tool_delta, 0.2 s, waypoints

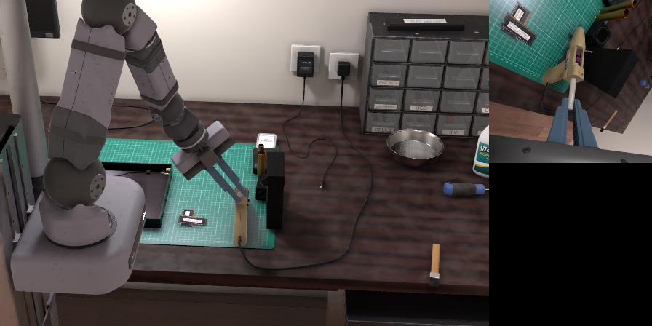R -3 1031 1458, 54 84 8, 77 -53 34, 9. Camera 1175, 0 55 84, 100 -1 0

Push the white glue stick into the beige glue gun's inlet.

R505501503499501498491
